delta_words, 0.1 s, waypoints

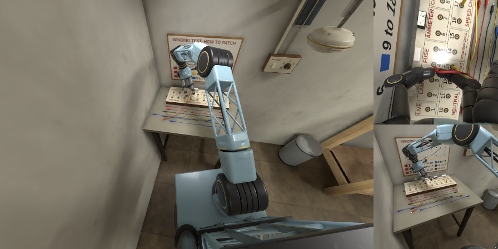R 38 672 886, 37 93 -9, -6 -8 -100, 3, tips 0 -14 159, 30 126 155, 0 11 162, -30 126 155. Base. Camera 787, 0 81 59, 100 0 0

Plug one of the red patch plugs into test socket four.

R down 40 tipaway 0 close 3t500514491i500500500m500476483r500500500 B500500500
